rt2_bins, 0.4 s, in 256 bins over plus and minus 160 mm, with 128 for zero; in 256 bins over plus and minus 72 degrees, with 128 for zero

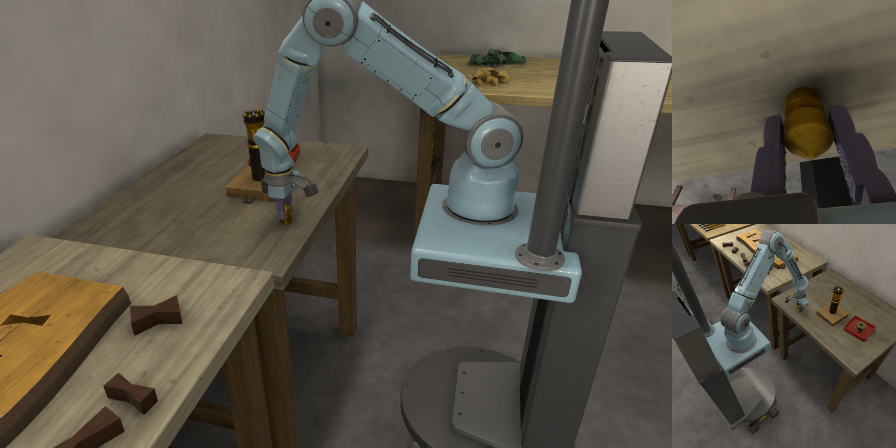R 526 48 811, -1 0 -100, -5 -100 0, 31. Base. Camera 68 1087 1419, 26 -83 -49, -96 -28 -3

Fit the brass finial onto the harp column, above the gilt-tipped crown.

0 128 128 128 128 128 128 253 128 128 128
